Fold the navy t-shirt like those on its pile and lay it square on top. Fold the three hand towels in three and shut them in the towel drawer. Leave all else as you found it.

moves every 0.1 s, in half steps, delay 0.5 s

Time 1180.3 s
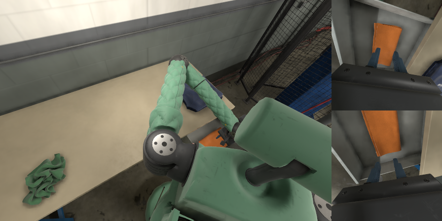C555 R655739381493599512447486584036e747639296 L615738356493599512448486584036e529639425

R500442500496508498500e498490502 L475426521496508498500e446446506
R500444498496510498497e498474506 L471428525496508500500
R500448500496510498500 L469436527496508500500
R502452500494508500500 L465444531496508498500
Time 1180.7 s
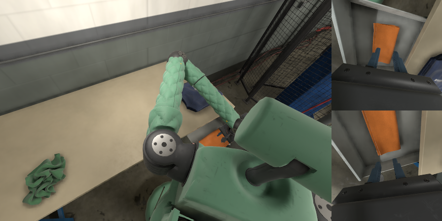C555 R655732381493599511450487586033e747636296 L613730357493599511450487586036e526633426

R500458500492510504500 L459454535496512498500
R502464498492510510497 L455464538496514500500
R504466498492512514500 L449468544496514500500e416480493
R506468496493512516500 L440470550496516498500e403480485
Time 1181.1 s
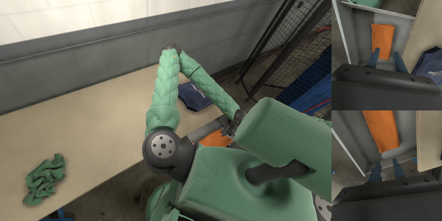C555 R655721381495600508455490589033e747631295 L609715362495600508455490589039e515622427

R506470496493512518500 L430472556498516498500
R506472496493512518497 L424474561498516498500
R506470496493514518500 L418474565498516500500
R506476494493512518500 L414478567498516500503e383496464
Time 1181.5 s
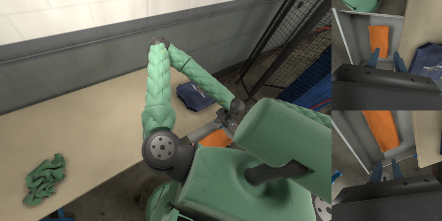C555 R656713381492600504462493592027e748627293 L601705369496600506463493593039e499616427

R508478494493512518500 L412480571498516500500e383496458
R510478494491512518497 L414484571498516498500e390502454
R508482494491514518500 L414488571498516498500e392510450
R508482496493512518500 L416490567498516500500e406508451
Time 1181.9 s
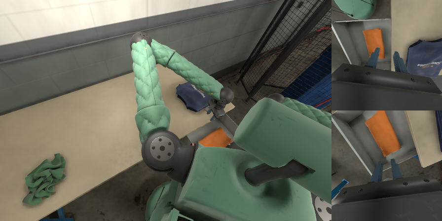C555 R658706380480598500472494596024e750627287 L587699381498600504474496596039e474612423

R508486494495512518500 L418494565498516500500
R508484496497512520497 L422494563498516500500
R508488494499514520500 L426496559500516500500
R508486496499514520500 L428496558502516500500e453510464
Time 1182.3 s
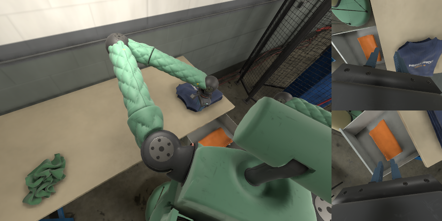C555 R659702379468595497480496598021e752627281 L571696395499600502485498599042e448611413

R508488494501512520500 L428498558502516502500e455504466
R506488496501512522497 L428498558500516502500
R508490494501514522500 L426502559500516500500
R508488496503514520500 L428500558500516500500
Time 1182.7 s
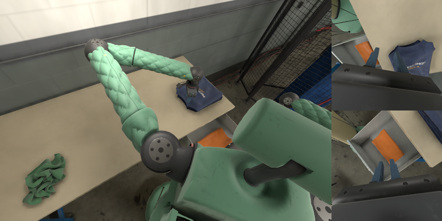C555 R662699378453588497491499600018e753630274 L552695411500600500498500600042e428614402

R506490494503512520500 L430500556500516500500
R506492494501512522500 L430502556502516500500e477506477
R508492496501512520500 L432502554502516502500e483502483
R508492496501512518497 L438502550502514502500e490504488
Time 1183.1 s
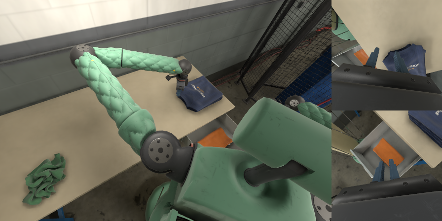C555 R663697378440580502501499600015e754632266 L536694423500600500510500599042e416616393

R506494496501510516500 L447502540500512500500
R506498496500508514500 L455504534500510500500
R504496496502506510500 L465502527500508500500
R504496496502506508500 L473500521502506500500
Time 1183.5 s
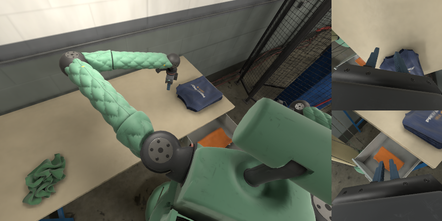C555 R665695377429570509510498599015e755635258 L521695436501600500522500598042e407619384

R502498496500504506500 L482498513502504500500
L488498506
L494498502
hold
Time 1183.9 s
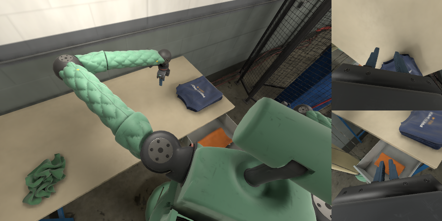C555 R667695377422561514518500598012e755636253 L510696446500600500531500595042e403620380

hold
hold
hold
R502496496 L502498498
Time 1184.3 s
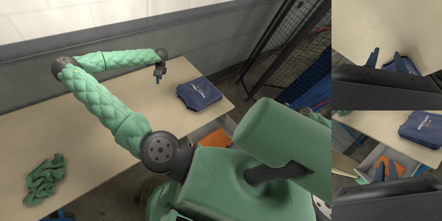C555 R667694376420558517521500598012e755637251 L505697449500600500534500594042e402621378

L504498498
R502498496
hold
R500498498
hold
B500500504
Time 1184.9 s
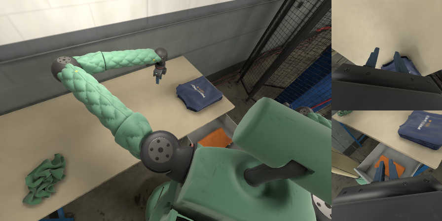C555 R667694376420558517521500598012e755637251 L505697450500600500534500594042e402621378

B500500514
B500500525
B500500534
B500500543
B500500552
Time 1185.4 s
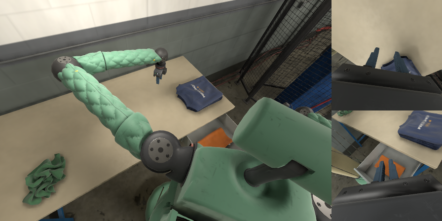C555 R667694376420558517521500598012e755637250 L506697450500600500534500594042e402621379

B500500561
B500500567
B500500572
B500500576
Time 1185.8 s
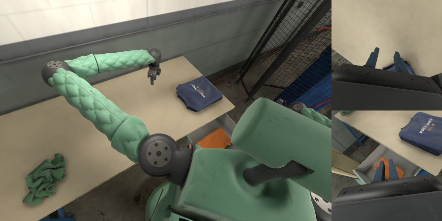C555 R659695383419558511514500599012e755637264 L493697446500600500528500596042e394621368

B500500579
B500500582
B500500582
B500500581
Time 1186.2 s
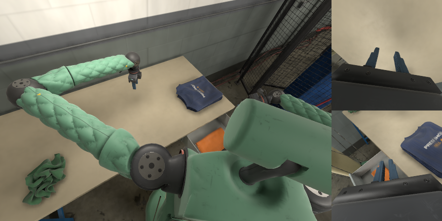C555 R635694399418558497497500600012e750637298 L460697432500600500511500599042e377621338

B500500579
B500500576
B500500568
L502496498 B500500562
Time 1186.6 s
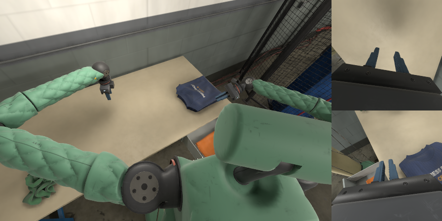C555 R599694413421558478474500596012e735637342 L422697404500600500487500599042e362621294

B500500554
B500500548
B500500538
B500500527
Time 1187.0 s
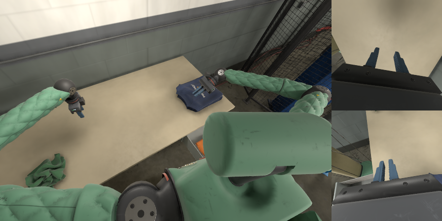C555 R562694419429558461452500588012e710637380 L391697369500600501465499594042e359621248

B500500517
hold
hold
Re494514504 L502496498e498512512
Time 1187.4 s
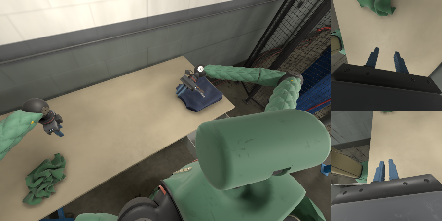C555 R534694417436558450438500579012e687637404 L374697340500600501450499586042e363621215

L494498494500498500500
L484502487
L465506477500494500500
L451516464500492500500
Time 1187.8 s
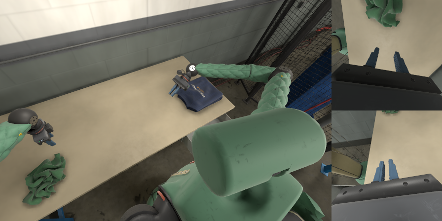C555 R525694416439558446434500575012e679637411 L370697330500600501445499584042e365621204

L434524454500488500500
L422530449500486500497
L418538447500486500500
L420542449500486502500
